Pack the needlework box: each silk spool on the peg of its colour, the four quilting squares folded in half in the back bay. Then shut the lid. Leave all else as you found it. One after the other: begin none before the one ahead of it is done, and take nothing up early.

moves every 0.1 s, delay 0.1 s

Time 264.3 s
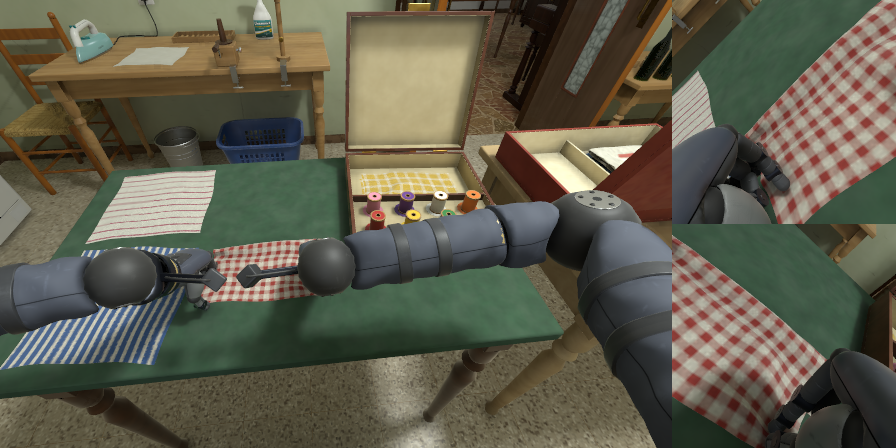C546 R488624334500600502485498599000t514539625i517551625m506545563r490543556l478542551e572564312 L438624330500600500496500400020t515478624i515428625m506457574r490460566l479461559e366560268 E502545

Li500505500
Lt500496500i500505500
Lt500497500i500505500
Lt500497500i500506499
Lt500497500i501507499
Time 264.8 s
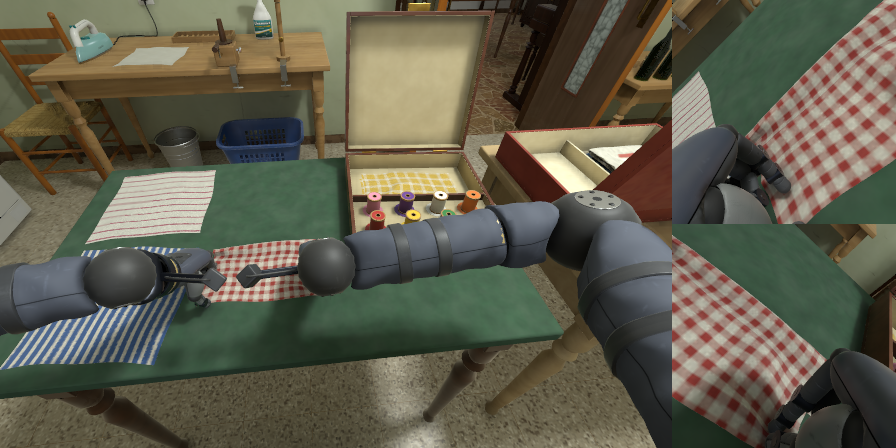C546 R488624334500600502485498599000t514539625i517551625m506545563r490543556l478542551e572564312 L438624330500600500496500400013t515472624i515431626m506457574r490460566l479461559e366560268 E502545

Lt500497500
Lt500497500
Lt500497500i500504500
Lt500497500i500504500
Lt499497500i500505500
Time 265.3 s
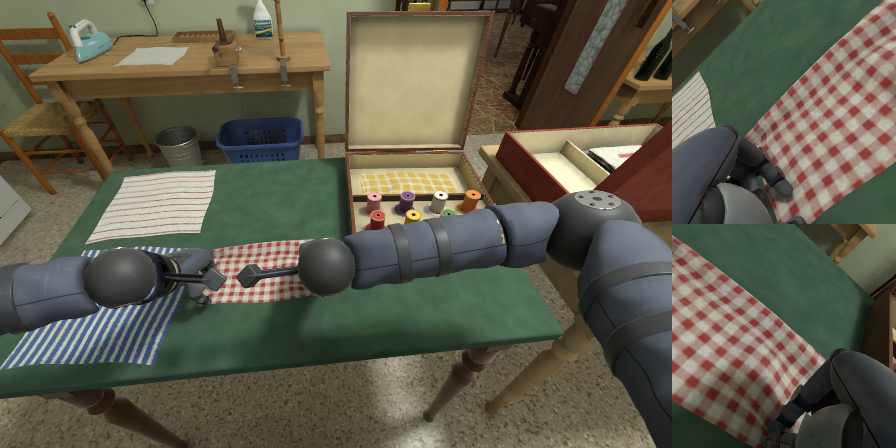C546 R488624334500600502485498599000t514539625i517551625m506545563r490543556l478542551e572564312 L438624330500600500496500400006t515467624i515435626m506457574r490460566l479461559e366560268 E502545

Lt500497500i501506500
Lt500497500i501507499
Lt500497500i501508499
Lt500497500i501508499
Lt500497500
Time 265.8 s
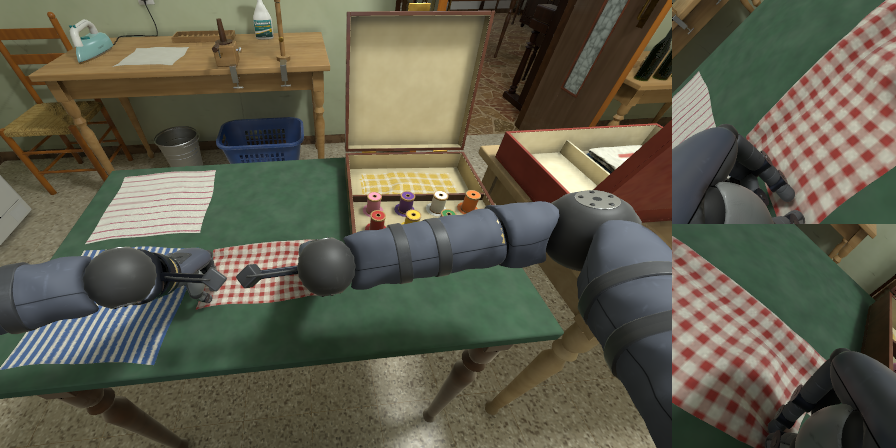C546 R488624334500600502485498599000t514539625i517551625m506545563r490543556l478542551e572564312 L438624330500600500496500400000t515463624i516440626m506457574r490460566l479461559e366560268 E502545

Lt500497500i501507499
Lt500496500i501506499
Lt500496500i501506499
Lt500496500i501506499
Lt500495500
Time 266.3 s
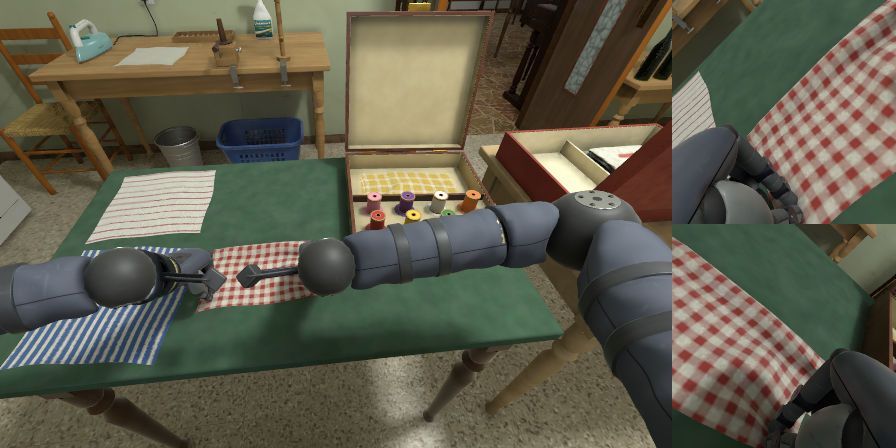C546 R488624334500600502485498599000t514539625i517551625m506545563r490543556l478542551e572564312 L438624330500600500496500400000t515458625i516446626m506457574r490460566l479461559e366560268 E502545

Li501506499
Li501504499
Lt501491496i502511496m500500499r500500499l500500499
Lt501484494i503520493m500500497r500500497l500500497
Lt502480493i504522491l501500497
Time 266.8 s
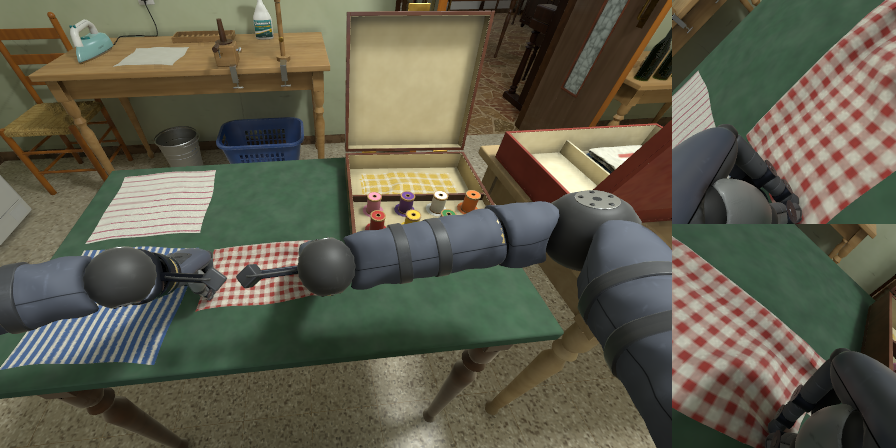C546 R488624334500600502485498599000t514539625i517551625m506545563r490543556l478542551e572564312 L438624330500600499496499400000t515456625i517447626m506457573r490460565l479461558e366560268 E502545

Lt502480493m500500497r500500497
Li504521491m500500497r500500497l501499498
Li504521491m500500497l501499498
Lm500500497r500500497l500500498
Lm500500497l500500498
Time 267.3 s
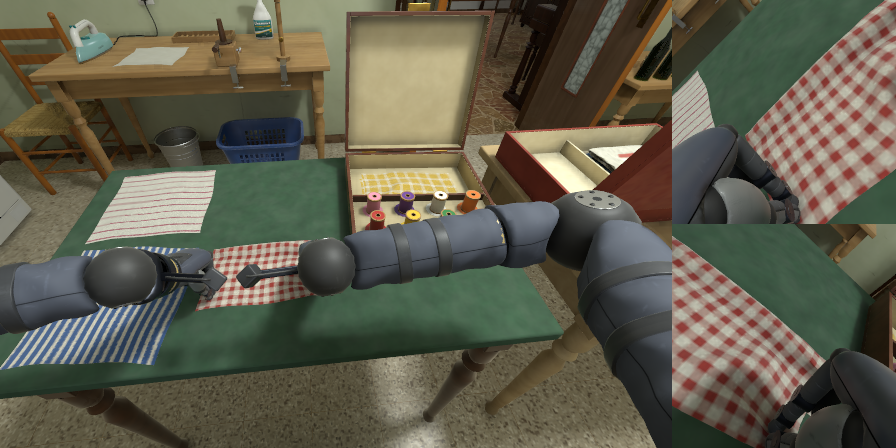C546 R488624334500600502485498599000t514539625i517551625m506545563r490543556l478542551e572564312 L438624330500600499496499400000t513456625i516448626m506456568r490460560l479460554e366560268 E502545

Lm500500497r500499497l500500498
R501500502 L499501500m500500497l500499498
R501498502 L499498500m500500497r500499498
R500494501 L499494500m500499498r500499498l500499499
R500489500 L500489500m500499498l500499499
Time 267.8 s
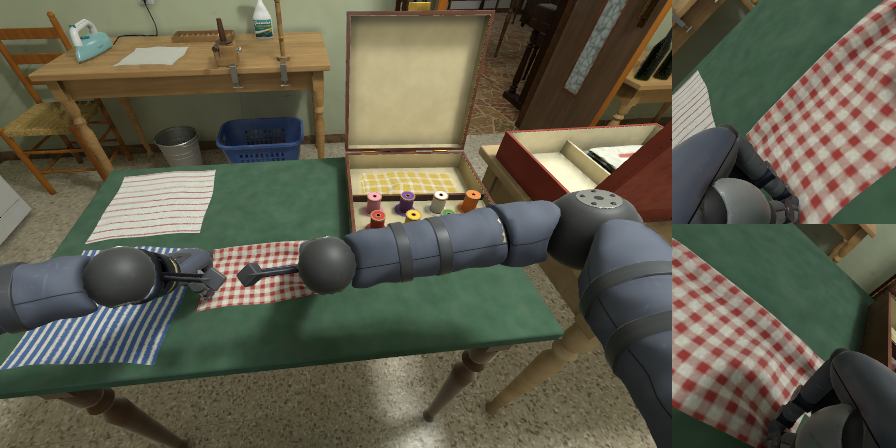C546 R488623334500600502485498599000t513540625i518550625m506545563r490543556l478542551e572563312 L438623329500600499496499400000t513456625i517448626m506456564r490459557l478459552e366560267 E502545

R500486500 L500486500r500499499
R501487500 L500486500r500498499
R500490500 L500489500t502501499i500502499m500500502r500499501l501500501
R500492500 L500493501m500501505r500501505l501501504
L500496501t503491496i502511496m500501507r500502506l501502505
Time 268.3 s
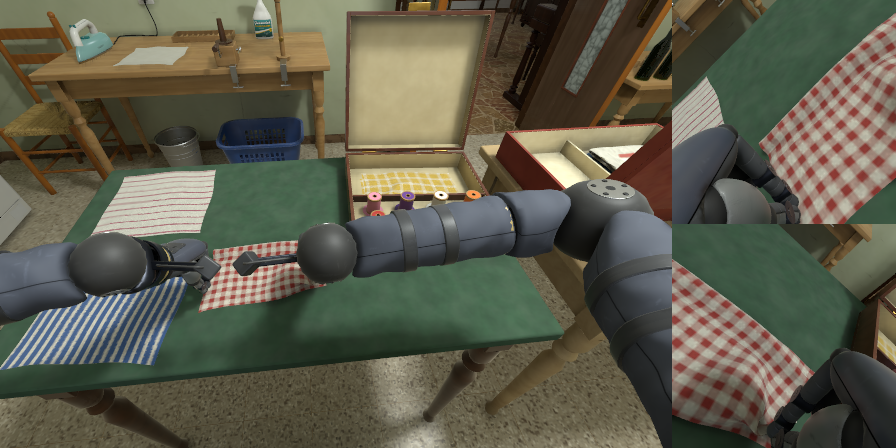C546 R488617335500600502485498599000t509543624i518547624m506545563r490543556l478542551e573559312 L438617329500600499496499400000t514459625i516447626m506456565r490458558l479459552e366558267 E502545

R500499500 Lt502486495i502514495m500500501r499500500l500500501
Rt508518494 Lt501494498i501506498m500500497l500499498
Rt507515495i501489495 Lm500500497r500499498l500499498
Rt507514495i501490495m500500501l500500501 Lt502495498i501505498m500500501l501500500
Rt507510496i499492496r500500501 Lt502495498r500501501l501501501
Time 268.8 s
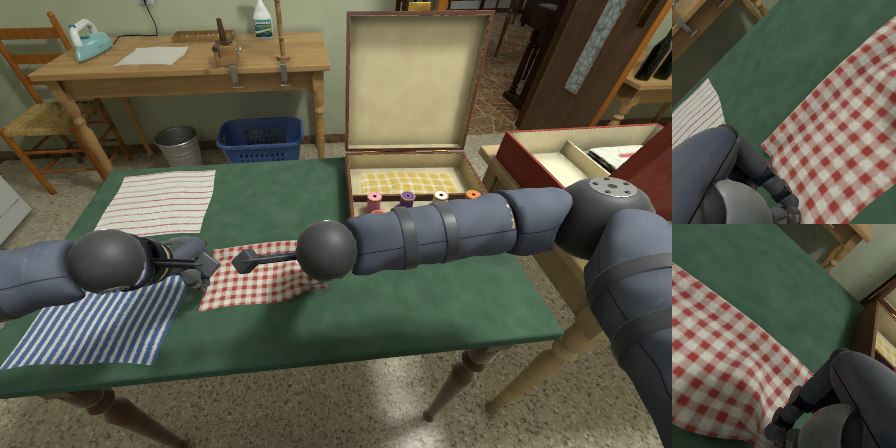C546 R488616335500600502485498599000t510549622i520544623m506545563r490543556l478542551e573559312 L438617330500600499496499400000t514458624i517448626m506456566r490458559l479459553e366558267 E502545

Rt506509497i499493497r500501500
Rt507501500i500501501m500500498r500501498l500501498 Lt501496499i501504499m500500501r500501501l500500501
Rt507499501i501503501m500499500r499500500l501500500 L500501500t501505500i500495501m500501502r500500502l500500502
Rt506495502i500506502m500499505r500498504l501498503 L501502500t501517500i499483501m500501505r500500502
Rt506500500i501502501m500499508r500498507l501498506 L501502500t501523500i499480500m500500506r500500502
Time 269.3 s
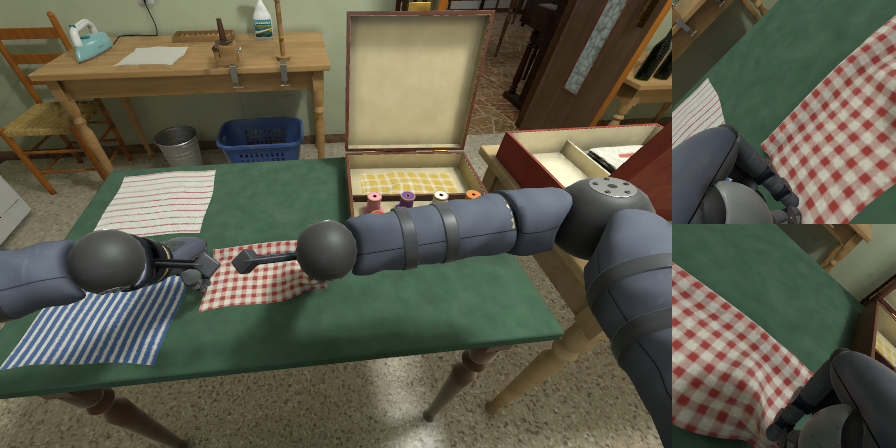C546 R488617335500600502485498599000t508546623i519546624m506544564r490542557l478541552e573559312 L438617330500600499496499400000t515464624i517442626m506457570r490459561l478460555e366558267 E502545

Rm500499505r500499504l501499504 L500502500501499500500i498483499m500500502r500500502l500500502
L501503501i499491499m500500502r500500502
Rt505496502i500506502m500500501r500500501l500500501 L501503501t500502500r500500502l500500502
Rm500500503r500499502l500499502 L501503500r500500502l500500502
Rt504496501m500500503r500499503l500499503 L501503500r500500502
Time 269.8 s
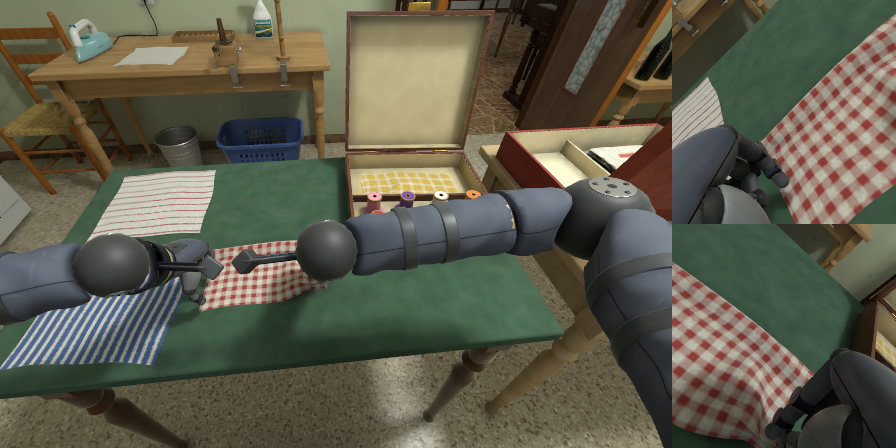C546 R488617335500600502485498599000t509546622i519547624m506544570r490541562l478540557e573559312 L438619330500600500497500400026t515482624i515425625m506457574r490459564l478460558e366559268 E502545

Rm500500503r500499503 L501503501501500500500
Rt504497500i501504501r500500502 L501503501t500499500i500501500r500501501l501501501
Rt504499500i501503501 L501503501
Rm500500499r500500499l501500499 L500504500500499500500
Ri501503501m500500498r500500498 L500506500
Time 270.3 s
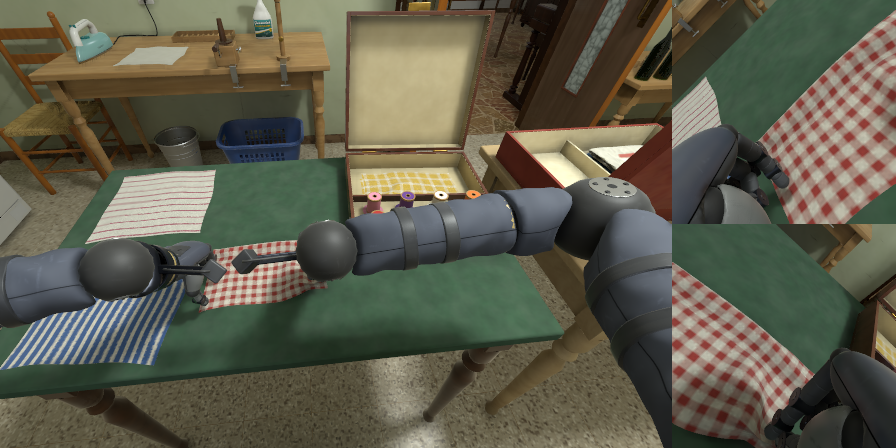C546 R488617335500600502485498599000t509545621i520545624m506544573r490540565l479539559e573559312 L439620330500600501498501400024t515481624i515425625m506457574r490460566l479461560e367560268 E502545

Rm500500498l500501498 L500508500
Rt503500500m500500498r500501498 L500509500
L500508500
Rm500500499l501500499 L500506500
Rm500500499r500500499 L500505499
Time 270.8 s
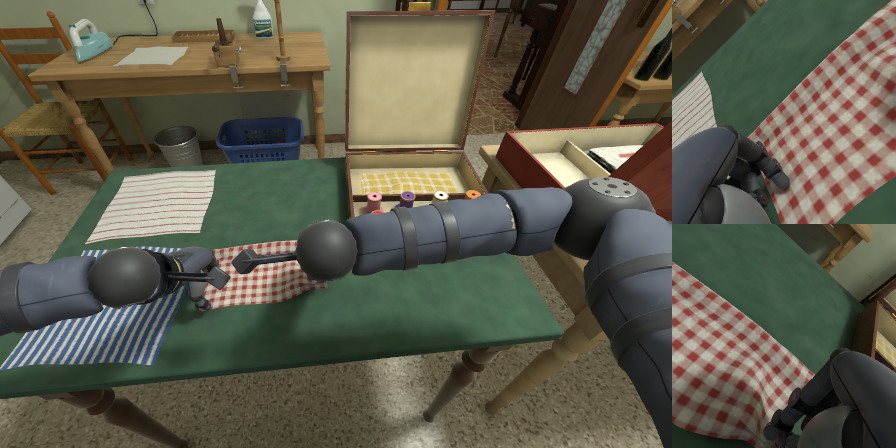C546 R488617335500600502485498599000t509545621i520545624m506544570r490541562l479540556e573559312 L439624331500600501498501400025t515481624i515426625m506457574r490460566l479461560e367561269 E502545

Rt502500500m500500498l500500499
Rr500500499l500500499 L500504500500500500500
Rr500500499
Lt501500500
Ri501504501 Lt501495500i500506500
Lt500494500i500507500
Lt501488498i501511498m500500498r500500499l500500499
Ri501505502 Lt502478495i503521494m500500497r500500497l500500497
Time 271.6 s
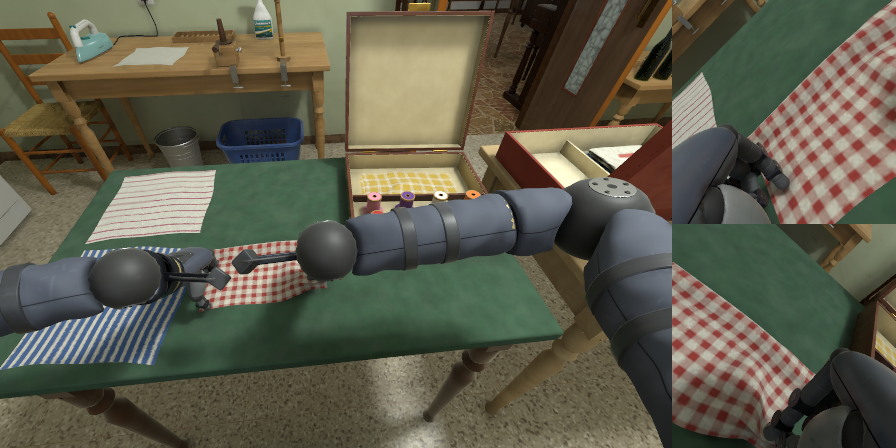C546 R488617335500600502485498599000t509545621i521544623m506544568r490541561l479540555e573559312 L439624331500600501498501400021t514479624i515429626m506457574r490460566l479461560e367561269 E502545

Lt503473492i504524492m500500497l501500497
Lt503479494m500500497r500500497
Lt501488496i501509497m500500497r500500497l501499497
Lt501487496i501510497m500500497
L500501500i501512496m500500497r500500497l500500498
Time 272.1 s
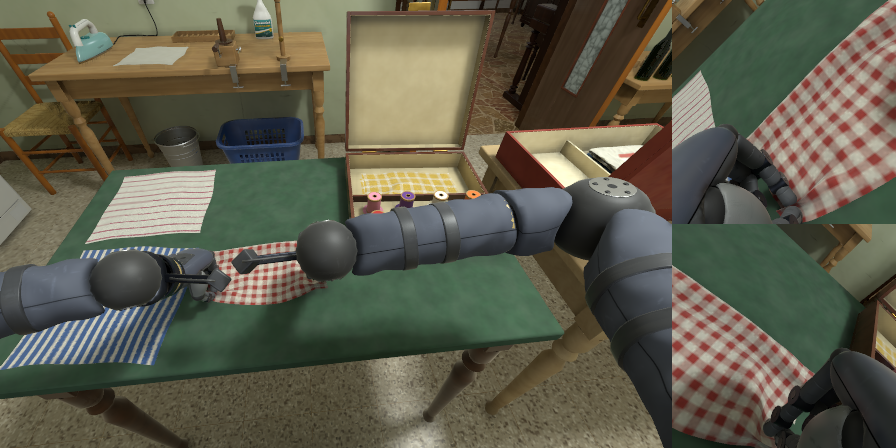C546 R488616335500600502485498599000t510545621i522548625m506544568r490541561l479540555e573559312 L439625330500600501498501400000t516461621i517446621m507457569r490460561l479460555e367562269 E502545

Lt501488496i501511496m500500497r500499497l500500498
Lt501490497i501508497m500500497l500500498
Li501509497m500500497r500499498l500499498
Lm500499498
Rt502500501 Lm500499498r499499498l500499499
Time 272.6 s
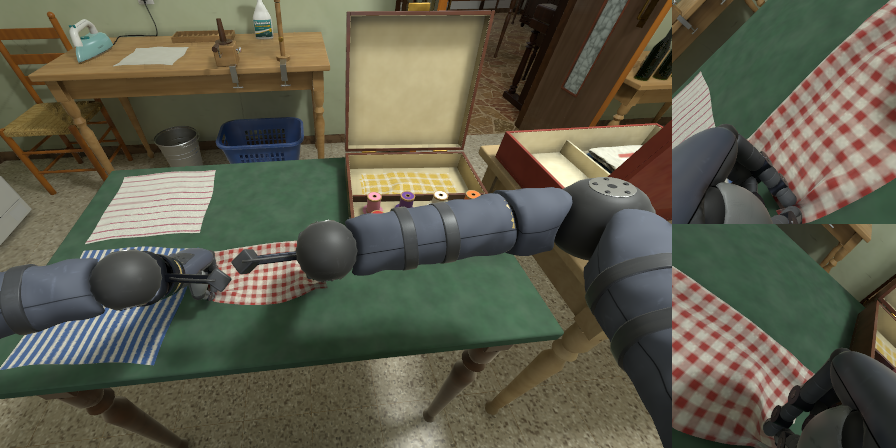C546 R488616335500600502485498599000t510545621i522548625m506544568r490541561l479540555e573559312 L439625331500600501498501400000t515461622i517446623m507457564r490459558l479460552e367562269 E502545

Ri499500500 Lm500499499l500499499
Lr500499499
Lr500498499
hold
L499501499t501490497
L499499499
L499496500
L500491500i502510497
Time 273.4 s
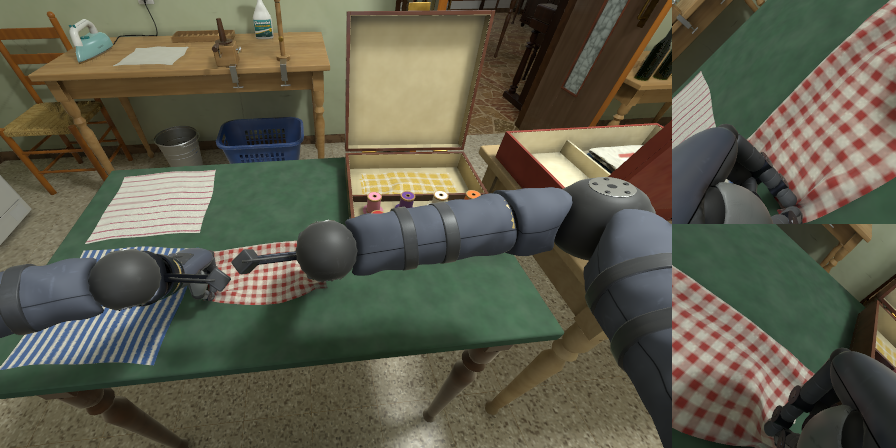C546 R488617335500600502485498599000t510545622i521548625m506544568r490541561l479540555e573559312 L439624330500600501498501400000t515460622i517446623m507455563r490457556l478458551e367561268 E502545

L500487499t502489496
L500485499
Rt502500500 L500486500t501488496i501510496
L500490501t501487496
L500494500i501511496
